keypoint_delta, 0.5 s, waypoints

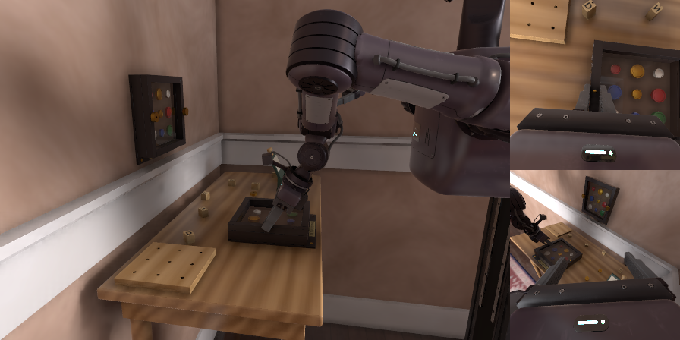R 235 33 1128, -87 36 -34, -45 -31 84, 110. L 32 330 763, -49 86 13, 19 -4 98, 18. Base. Camera 383, 0 25 97, 100 0 0

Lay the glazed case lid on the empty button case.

R443522484496488521532555466 L500500500504500519497501482 B500500500
